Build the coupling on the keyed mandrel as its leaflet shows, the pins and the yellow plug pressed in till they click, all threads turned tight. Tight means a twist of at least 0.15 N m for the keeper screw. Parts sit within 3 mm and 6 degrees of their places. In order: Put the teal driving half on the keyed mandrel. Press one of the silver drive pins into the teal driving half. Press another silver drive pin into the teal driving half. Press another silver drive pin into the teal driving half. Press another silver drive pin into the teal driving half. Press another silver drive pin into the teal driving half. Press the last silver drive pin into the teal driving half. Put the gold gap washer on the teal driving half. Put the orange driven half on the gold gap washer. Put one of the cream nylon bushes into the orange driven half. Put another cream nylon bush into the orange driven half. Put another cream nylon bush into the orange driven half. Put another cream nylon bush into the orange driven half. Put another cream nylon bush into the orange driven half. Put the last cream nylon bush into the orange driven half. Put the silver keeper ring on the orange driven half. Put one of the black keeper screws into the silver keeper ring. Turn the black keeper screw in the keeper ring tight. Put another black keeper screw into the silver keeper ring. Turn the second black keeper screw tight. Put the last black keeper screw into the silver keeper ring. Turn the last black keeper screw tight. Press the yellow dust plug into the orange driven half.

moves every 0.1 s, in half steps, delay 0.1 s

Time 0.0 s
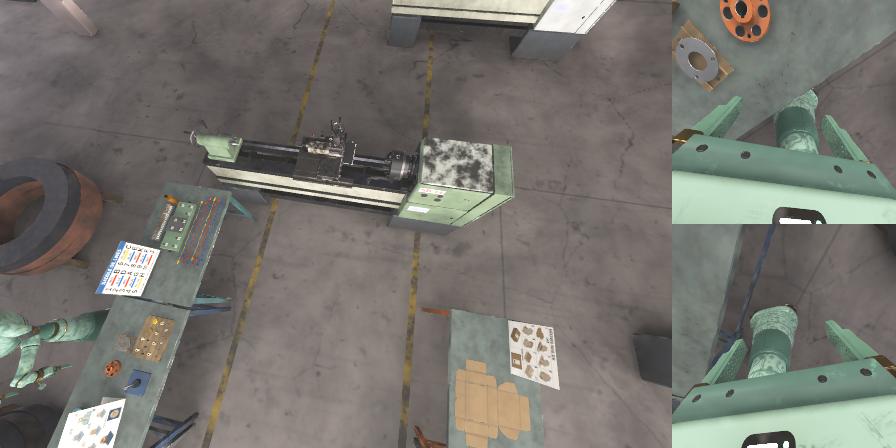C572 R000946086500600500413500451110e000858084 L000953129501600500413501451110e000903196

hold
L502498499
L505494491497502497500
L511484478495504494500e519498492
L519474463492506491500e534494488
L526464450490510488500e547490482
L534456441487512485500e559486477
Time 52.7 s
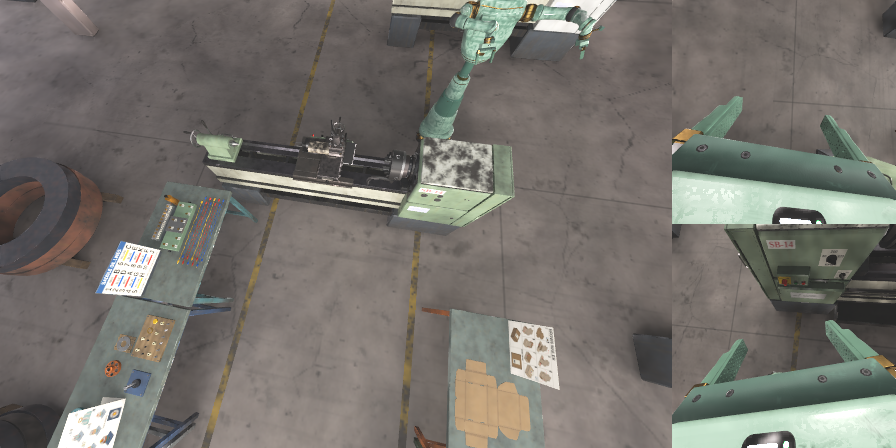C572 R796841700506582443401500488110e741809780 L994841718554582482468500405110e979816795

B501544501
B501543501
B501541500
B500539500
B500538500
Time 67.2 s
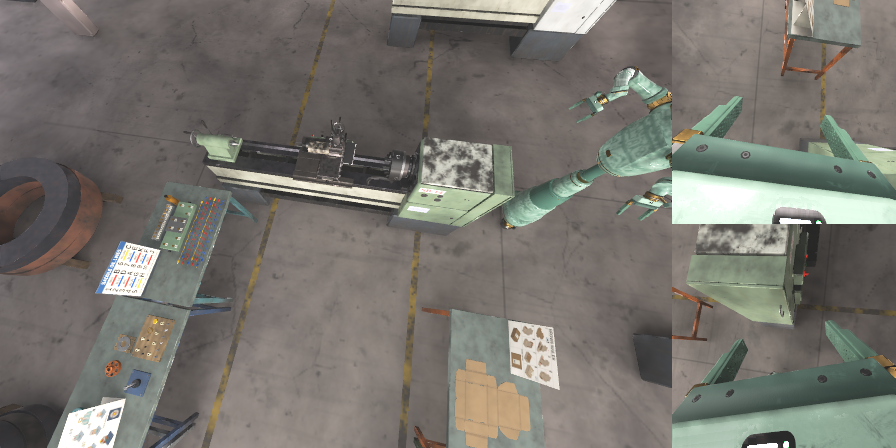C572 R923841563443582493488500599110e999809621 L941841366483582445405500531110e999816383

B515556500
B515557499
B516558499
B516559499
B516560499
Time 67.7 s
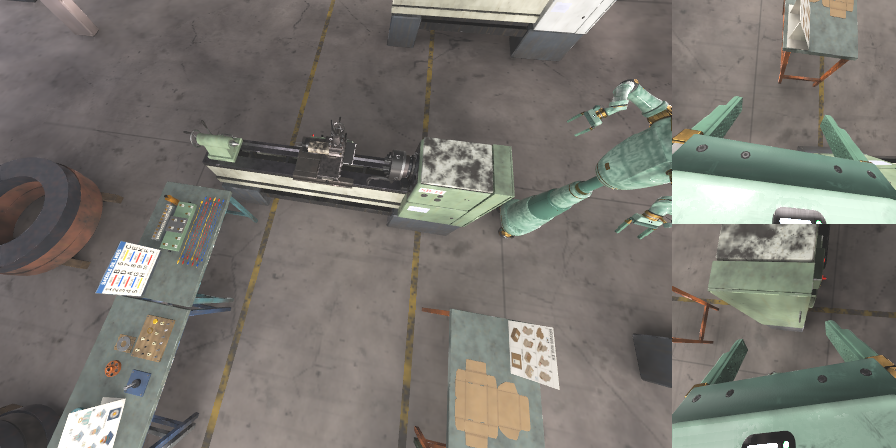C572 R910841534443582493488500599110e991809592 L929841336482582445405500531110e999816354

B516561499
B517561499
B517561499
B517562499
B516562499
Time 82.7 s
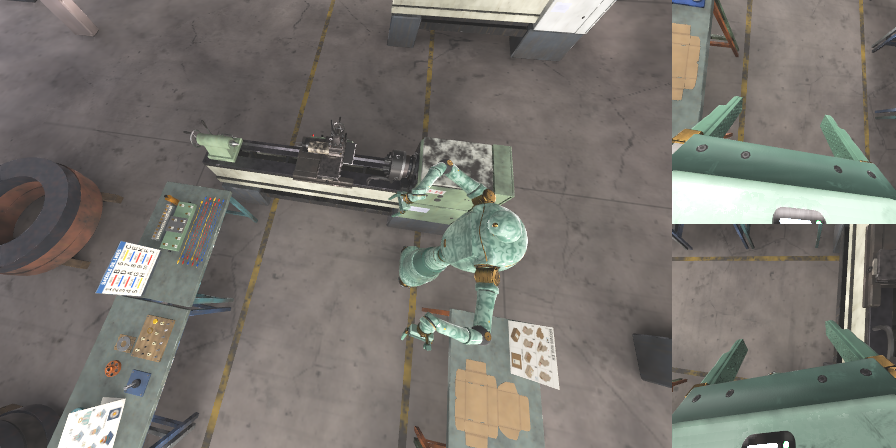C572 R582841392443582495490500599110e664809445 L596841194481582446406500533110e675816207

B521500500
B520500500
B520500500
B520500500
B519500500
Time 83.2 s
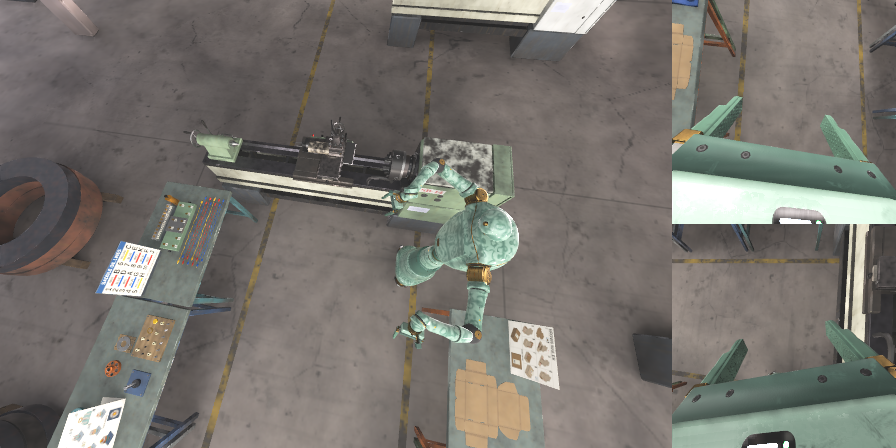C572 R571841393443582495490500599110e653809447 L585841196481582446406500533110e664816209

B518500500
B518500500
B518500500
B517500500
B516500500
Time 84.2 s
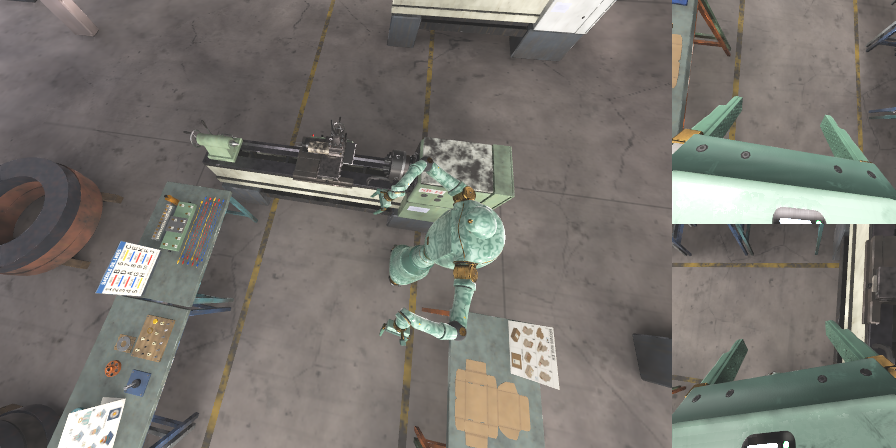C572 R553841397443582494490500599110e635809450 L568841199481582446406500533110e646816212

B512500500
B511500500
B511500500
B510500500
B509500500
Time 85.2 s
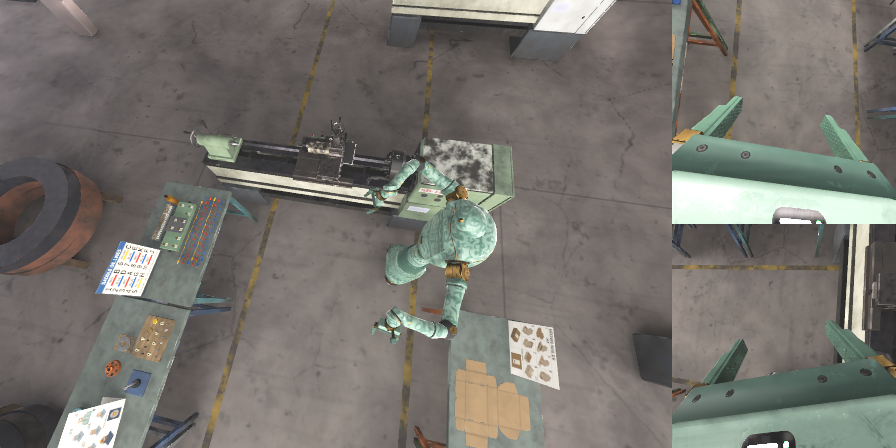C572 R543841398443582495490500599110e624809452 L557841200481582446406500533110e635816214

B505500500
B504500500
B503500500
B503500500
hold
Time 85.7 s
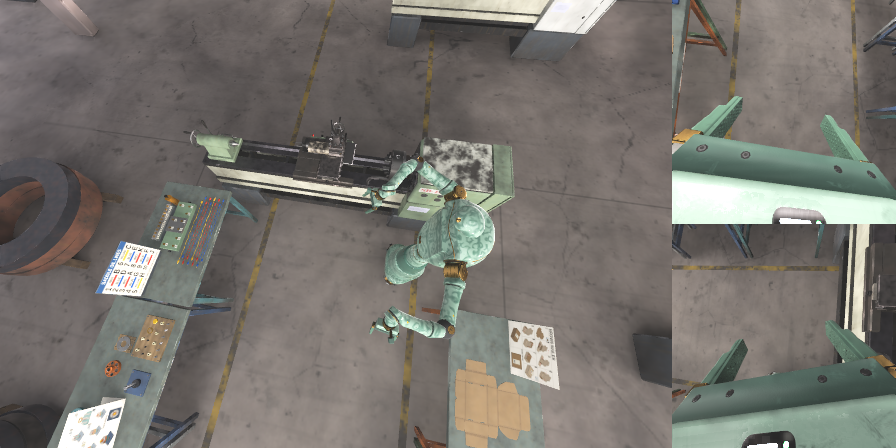C572 R540841399443582495490500599110e622809452 L555841201481582446406500533110e633816214

B501500500
hold
B501501500
B502503500
B503505500
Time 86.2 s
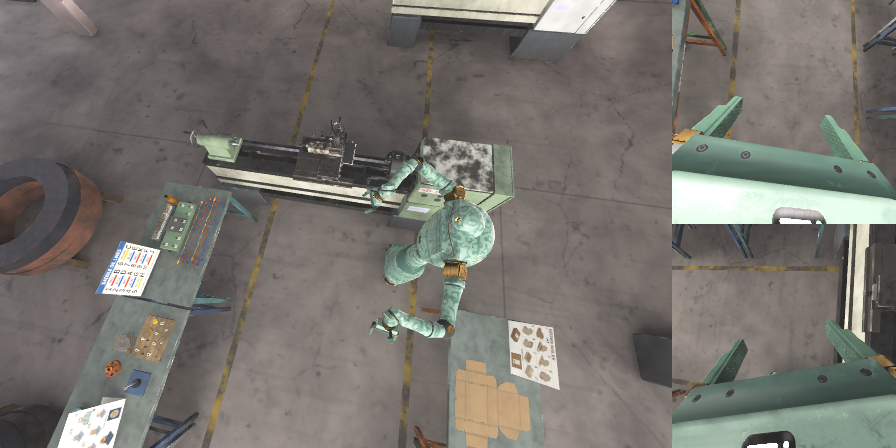C572 R540841399443582494490500599110e621809452 L554841201481582446406500533110e632816214

B505506500
B506508500
B508511500
B509513500
B510515500
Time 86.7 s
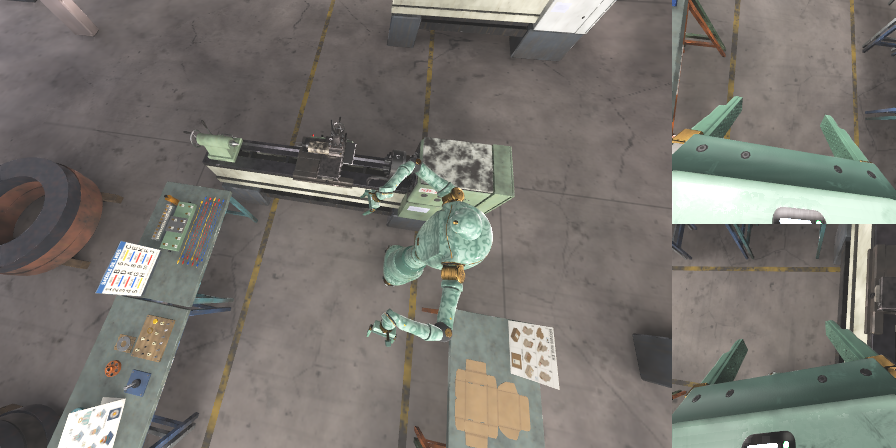C572 R535841394443582494490500599110e616809447 L550841196481582446406500533110e627816209

B512517500
B514519500
B515520500
B516522500
B517524500
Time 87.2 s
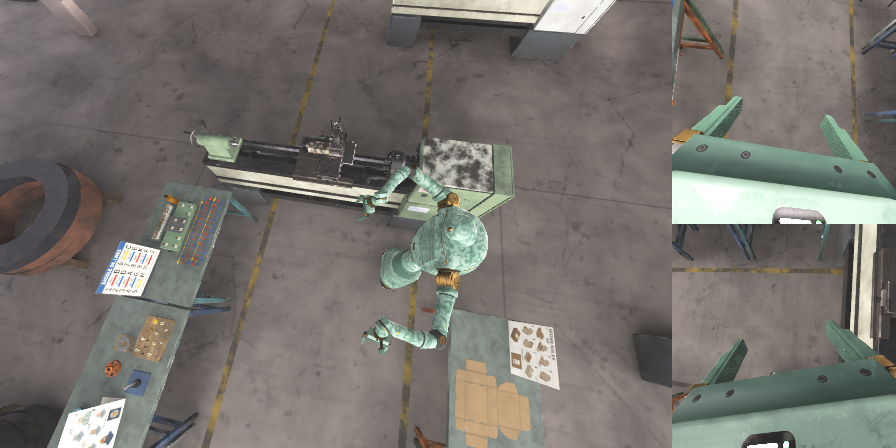C572 R527841386443582495490500599110e610809440 L542841188481582446406500533110e620816202

B518526500
B519528499
B521529499
B522530500
B523532500
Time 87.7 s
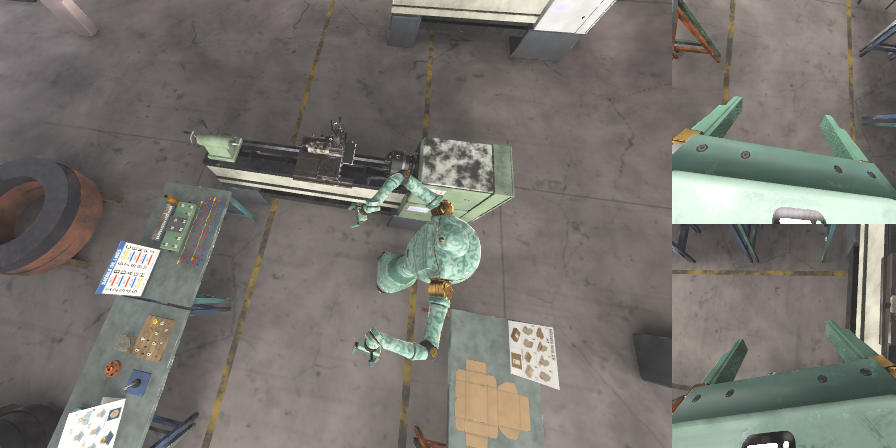C572 R515841373443582495490500600110e598809428 L529841175481582446406500533110e608816190

B524534500
B524535500
B525536500
B527537499
B527538499
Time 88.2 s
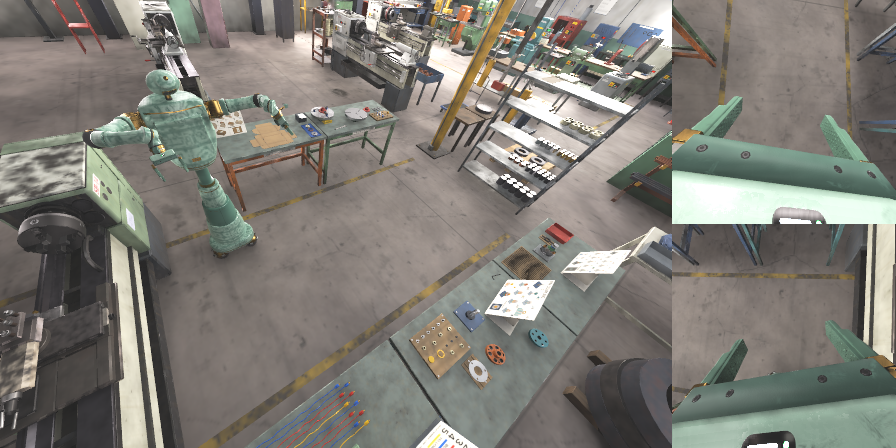C552 R309722485543582462433500425110e213690508 L445722629553582523540500408110e381697677

B528539500
B528540500
B529541500
B530541499
B530542499
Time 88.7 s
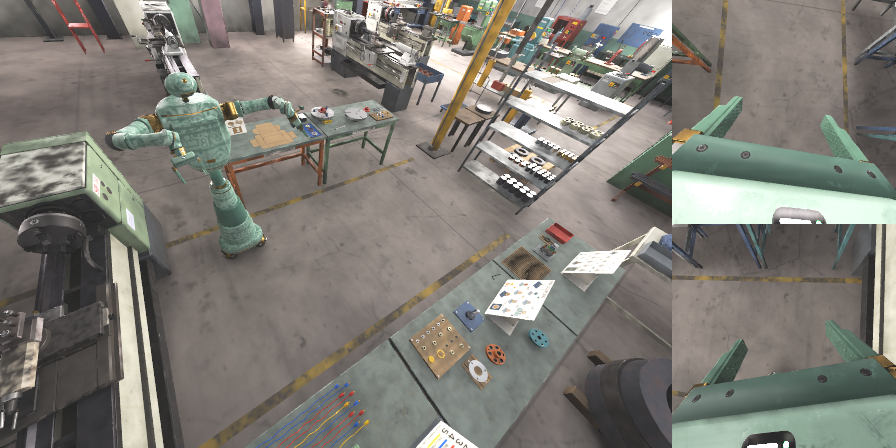C552 R335722484543582462433500425110e239690508 L472722628553582523539500408110e407697676

B530542500
B530542500
B530543500
B531544500
B531543499
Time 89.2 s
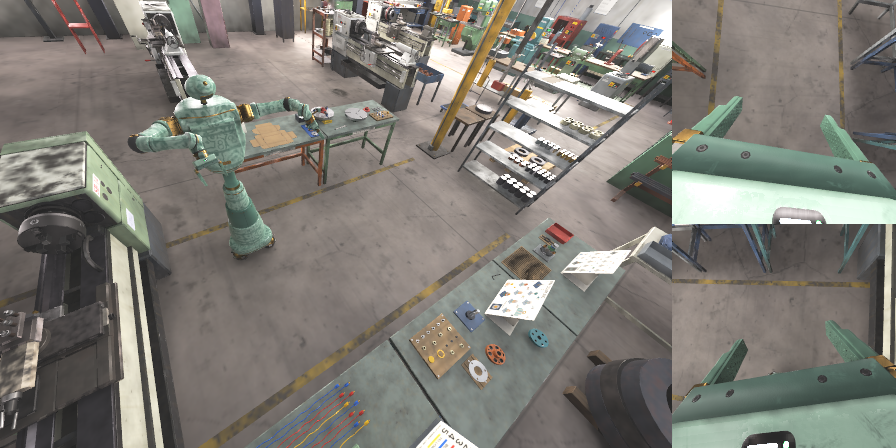C552 R363722482543582462433500426110e267690507 L500722626553582523539500408110e435697675

B530543499
B530543500
B531543500
B531542500
B530542500
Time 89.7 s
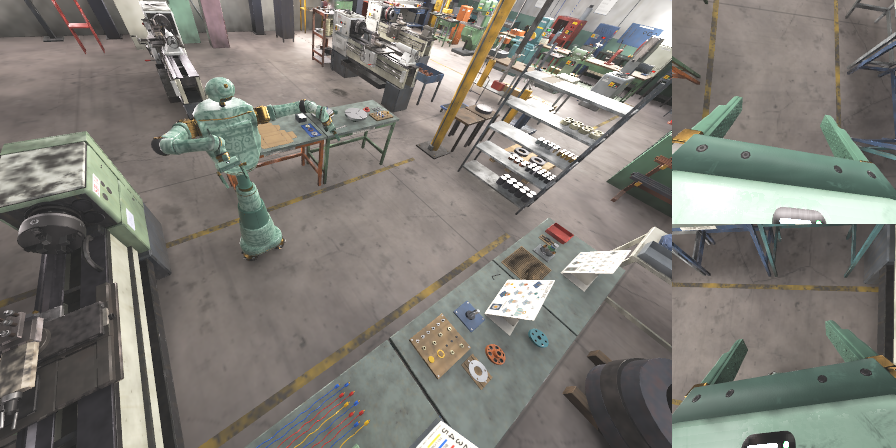C552 R395722481542582461433500426110e301690505 L532722625553582523539500408110e470697673

B529542499
B529541499
B528540500
B528539500
B527538500
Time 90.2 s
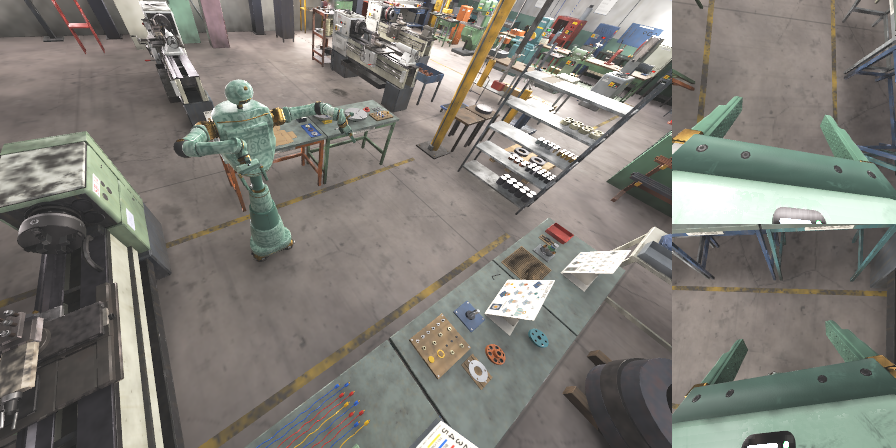C552 R422722480542582461433500426110e327690504 L559722623553582522539500408110e497697672

B526537500
B526536499
B525535499
B524534500
B523532500
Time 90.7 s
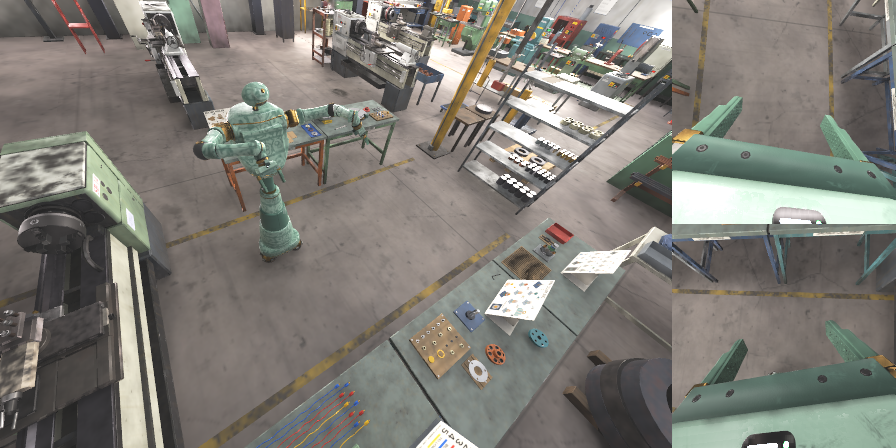C552 R443722479542582461433500426110e346690503 L580722622553582522539500408110e516697671

B522531500
B521529500
B520528500
B518526499
B517524499
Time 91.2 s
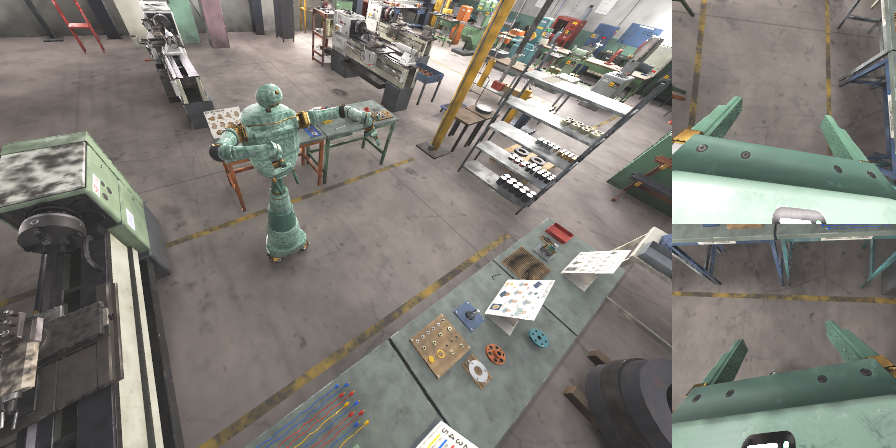C552 R464722478542582461433500426110e370690502 L602722621553582522539500408110e540697670

B516522500
B515521500
B514519500
B512517500
B510515500
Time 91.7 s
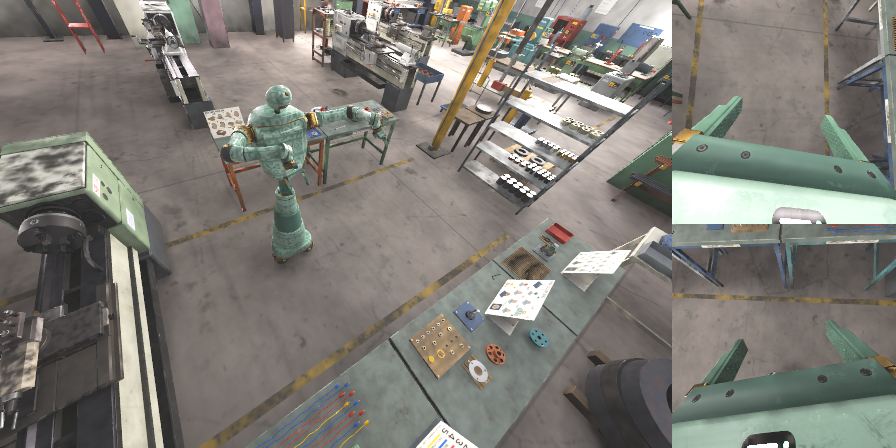C552 R476722477542582461433500426110e381690502 L614722620553582522539500408110e551697669

B509513500
B508511500
B507509500
B505507500
B503505500
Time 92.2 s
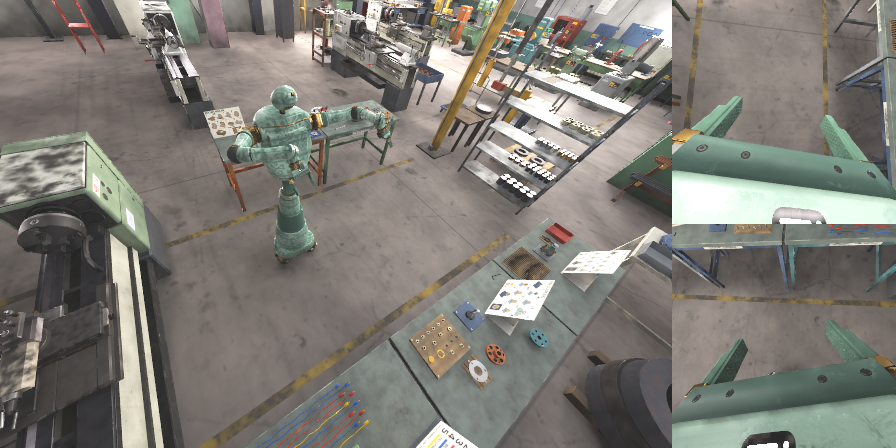C552 R484722477542582461433500426110e389690501 L621722620553582522539500408110e559697669

B502503500
hold
B501502500
B502504500
B504506500
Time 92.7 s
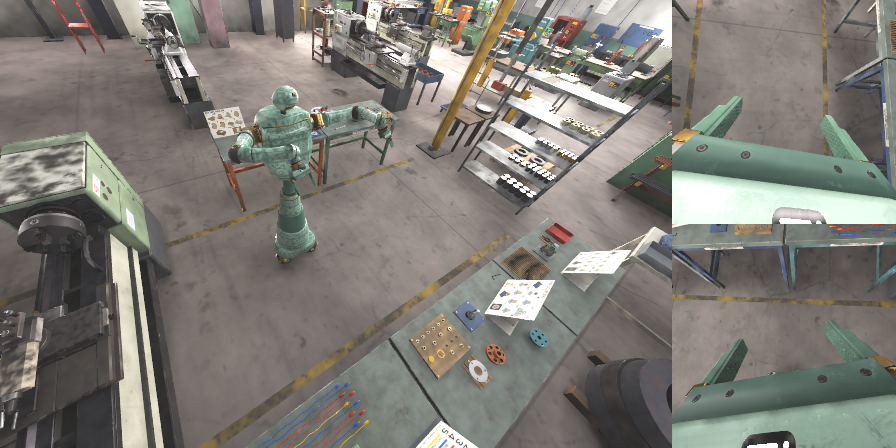C552 R485722477542582461433500426110e391690502 L623722620553582522539500408110e561697669

B506508500
B507510500
B508512500
B510514500
B512516500
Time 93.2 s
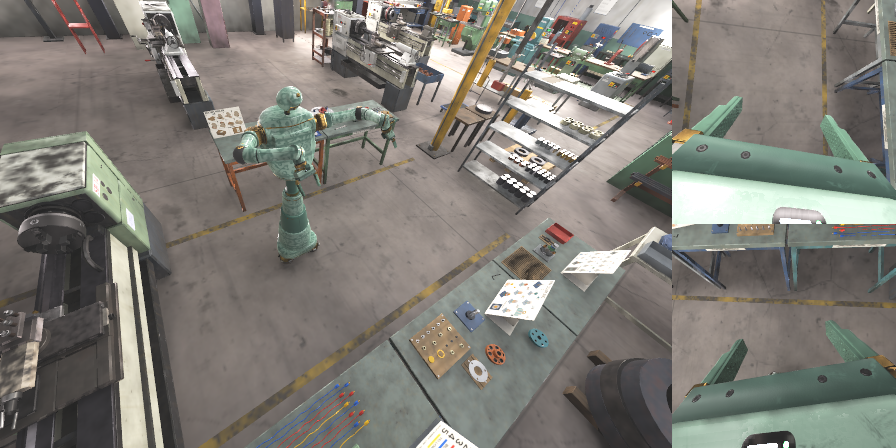C552 R493722477542582461433500426110e399690501 L630722620553582522539500408110e569697668

B513518500
B514521500
B515523500
B517524500
B518526500
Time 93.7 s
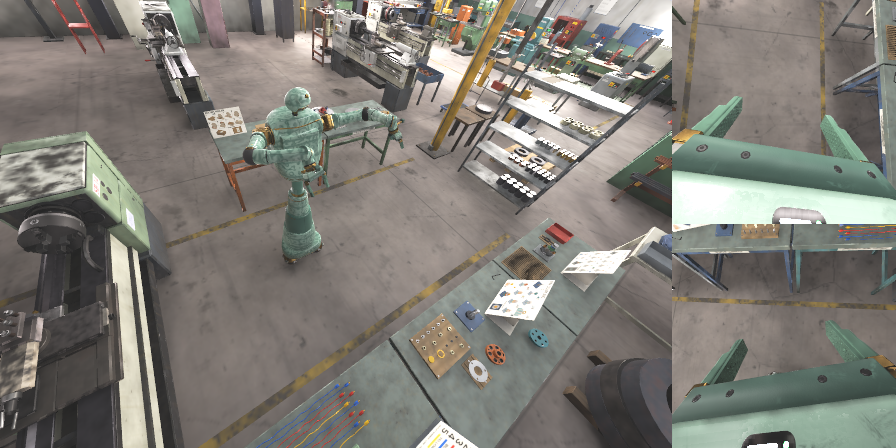C552 R505722476542582461433500426110e410690501 L643722619553582522539500408110e579697668

B519528500
B520530500
B521531500
B523532500
B524534500
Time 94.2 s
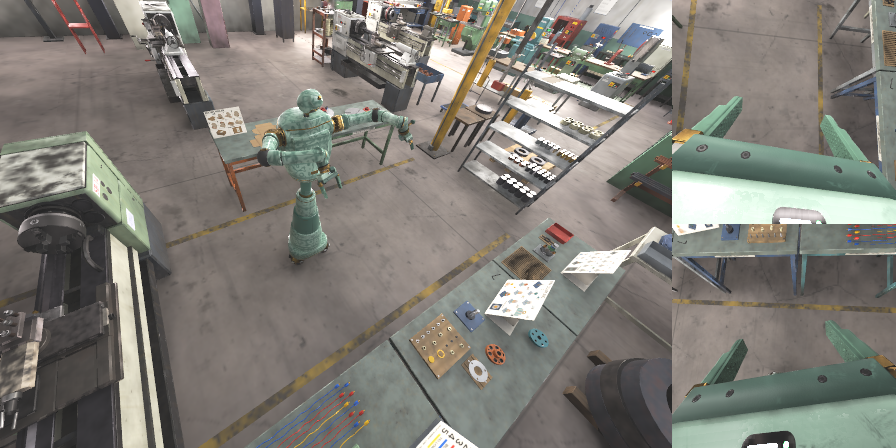C552 R524722476542582461433500426110e428690500 L662722619553582522539500408110e598697668

B524536500
B525537500
B526538500
B527539500
B528540500
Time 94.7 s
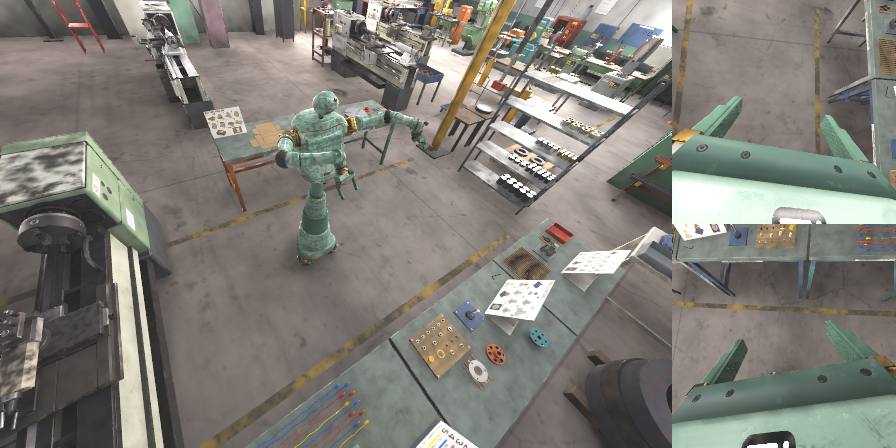C552 R551722475542582461433500426110e457690500 L688722618553582522539500408110e627697667

B528541500
B529541500
B529542500
B530543500
B530544500
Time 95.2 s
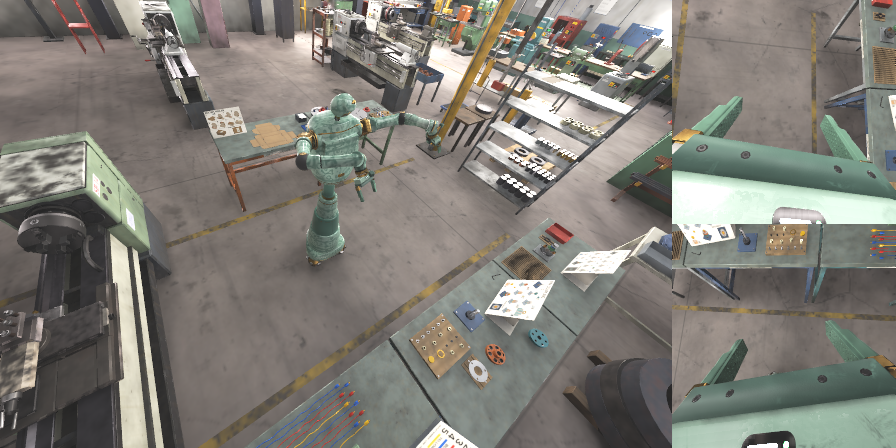C552 R578722474542582461433500426110e484690499 L716722617553582522539500408110e654697666

B530544500
B530544500
B531544500
B531544500
B530544500
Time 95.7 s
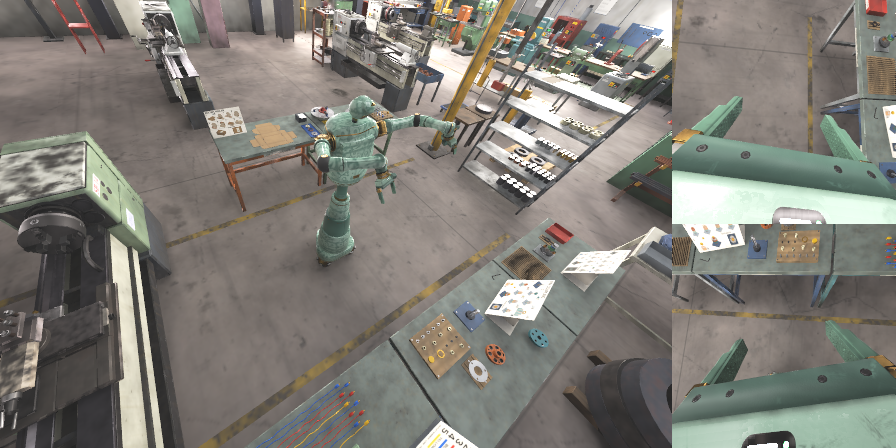C552 R605722473542582461433500426110e508690498 L742722616553582522539500408110e677697665

B530544500
B530544500
B530544500
B530543500
B529542500
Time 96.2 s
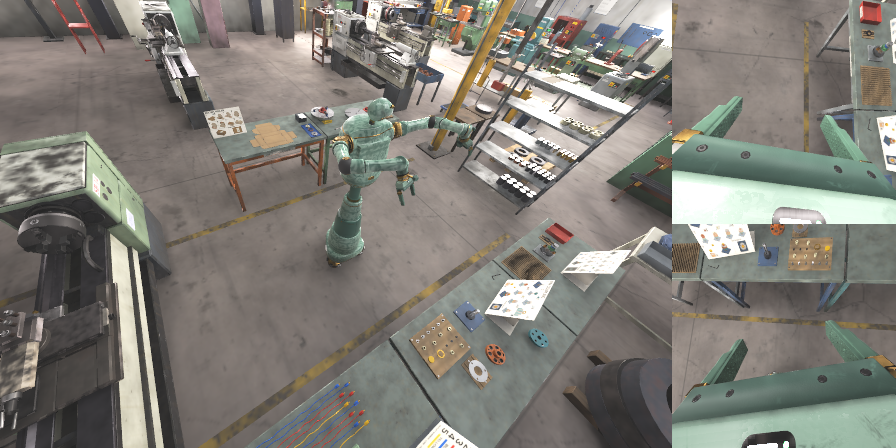C552 R633722473542582461433500426110e536690497 L771722616553582522539500408110e706697664

B528542500
B528541500
B528540500
B527539500
B526538500
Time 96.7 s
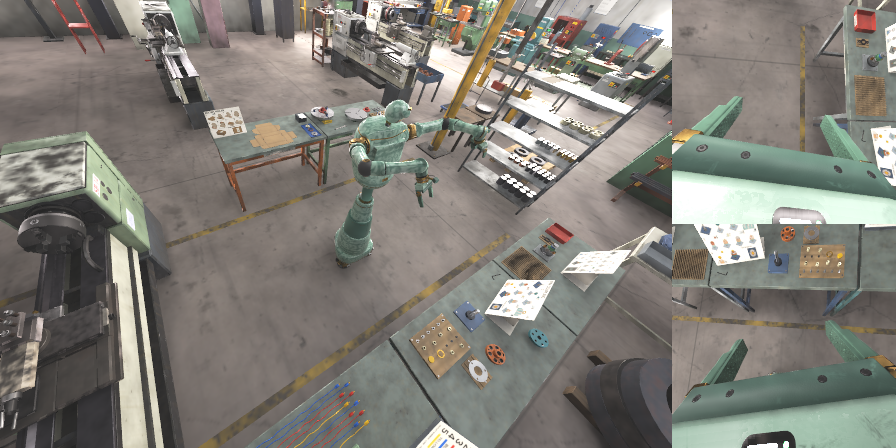C552 R663722472542582461433500426110e569690496 L800722615553582522539500408110e739697663

B525536500
B524535500
B523534500
B522533500
B522531500
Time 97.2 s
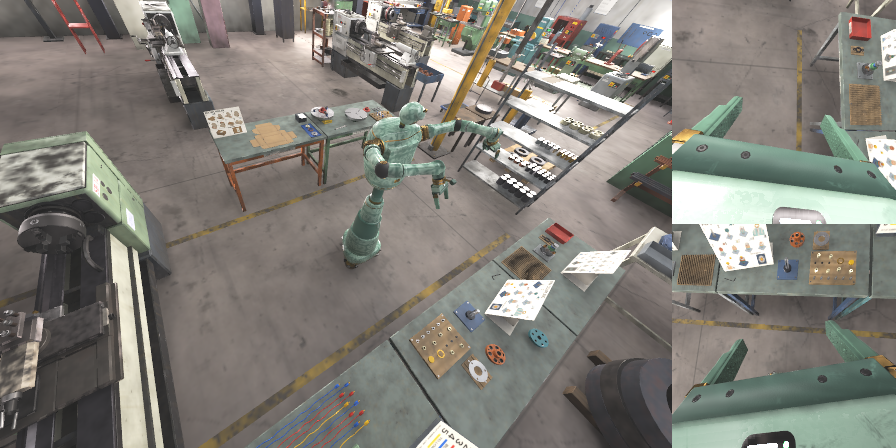C552 R684722471542582461433500426110e587690496 L821722614553582522539500408110e757697663

B521529500
B519527500
B517526500
B516524500
B515522500
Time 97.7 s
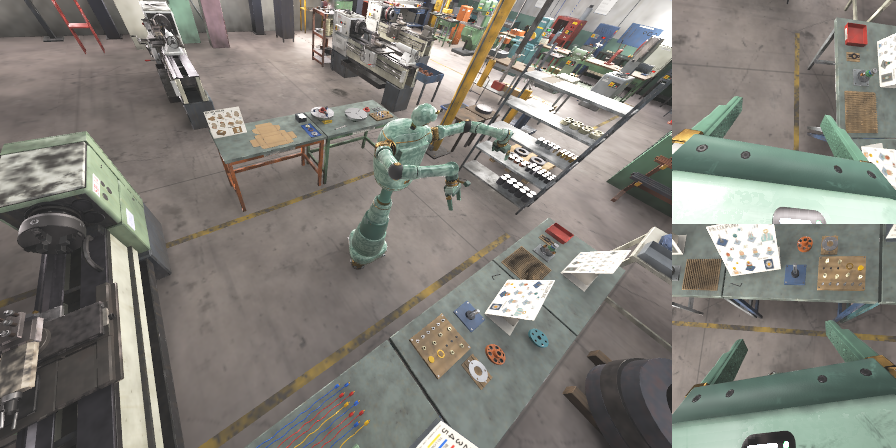C552 R702722470542582461433500426110e606690495 L839722613553582522539500408110e776697662

B514520500
B513519500
B511516500
B510514500
B508512500
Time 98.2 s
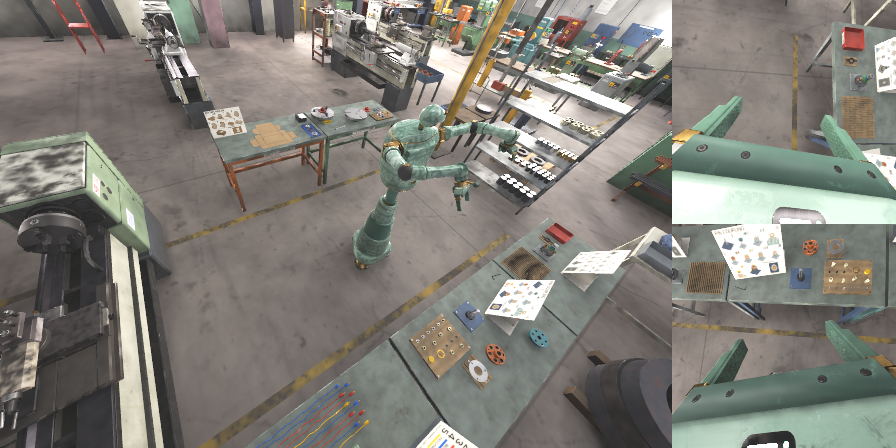C552 R714722470542582461433500426110e619690495 L852722613553582522539500408110e789697662

B507510500
B505508500
B504506500
hold
hold
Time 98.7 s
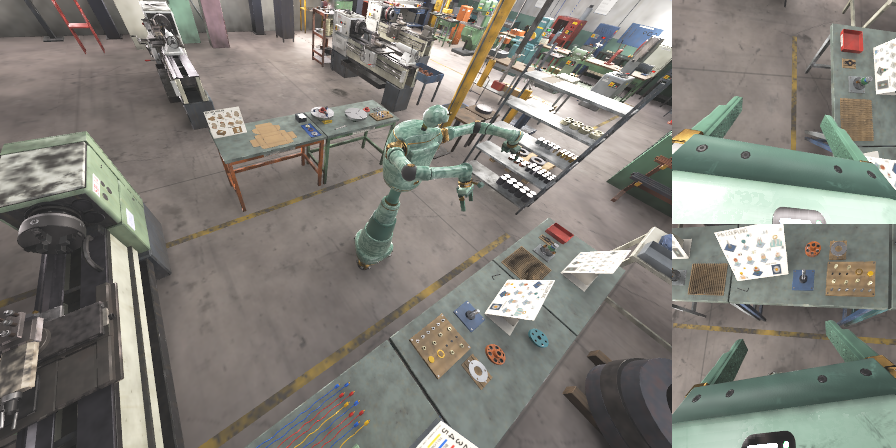C552 R720722470542582461433500426110e625690494 L857722613553582522539500408110e795697662

hold
hold
hold
hold
hold
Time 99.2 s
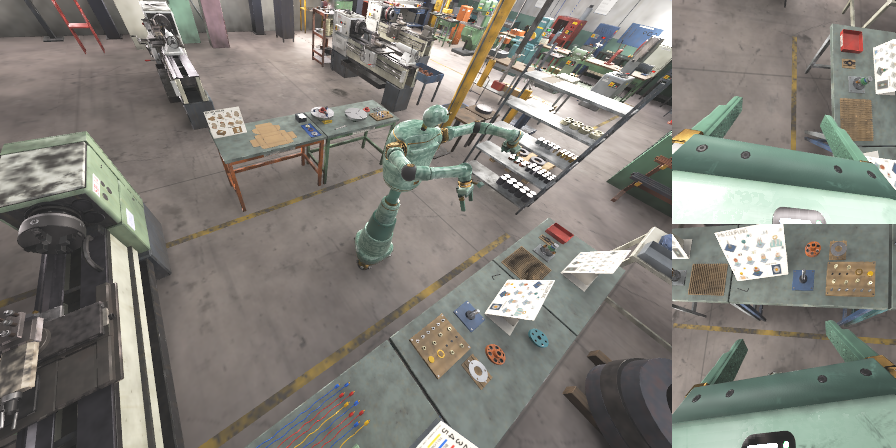C552 R719722470542582461433500426110e625690494 L857722613553582522539500408110e795697662

R498504500 L498504500
R498512500e500506502 L498512500e502520498
R498522502e500514502 L498520500e502534498
R500528502e500522502 L500530502e502540498
R500536500e498528502 L500536500e502542500
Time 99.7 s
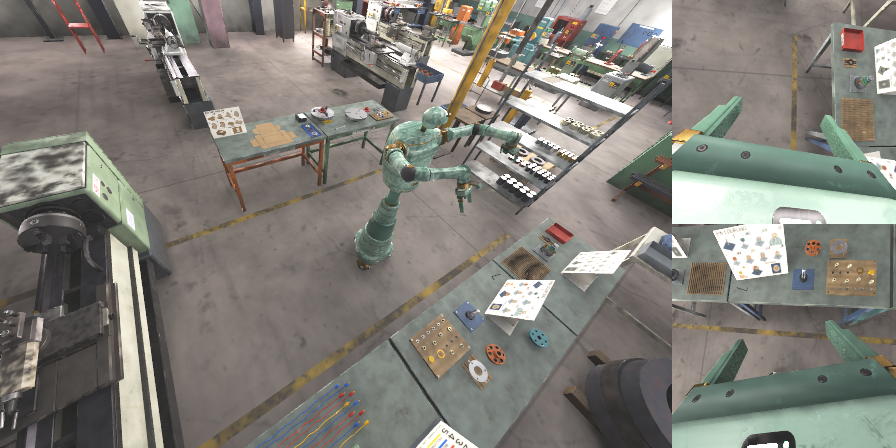C552 R719726470542582461433500426110e625691495 L857725613553582522539500408110e795701661

R500544500e498534502 L500544502e502548500
R498550500e498540500 L500550502e500550500
R498548500e500540500 L498548500e500550500
R498544500e500540500 L498544500e502548498
R500540502e500538500 L500542500e502546498
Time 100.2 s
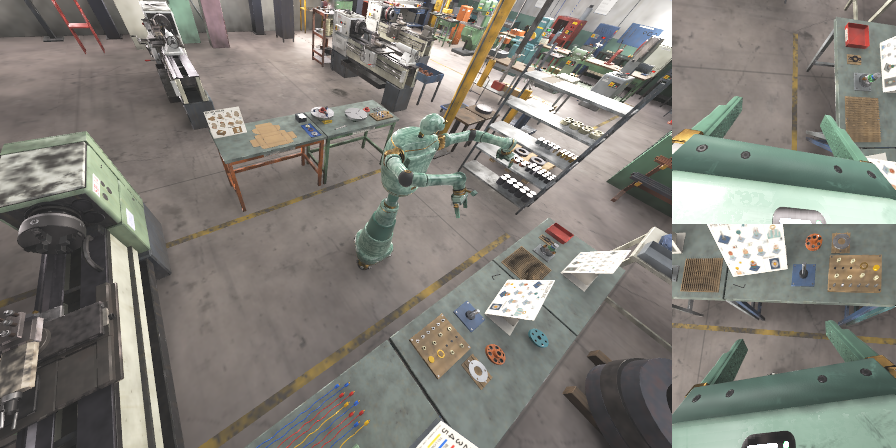C552 R719738470542582461433500426110e625701495 L857738613553582522539500408110e796713661

R500542502e500538500 L500542500e500544500
R500542502e500538500 L500540500e500546500
R498540500e500538500 L500538502e502546498
R498540500e500538500 L498540502e502546498
R500542500e500540500 L498544500e500546500
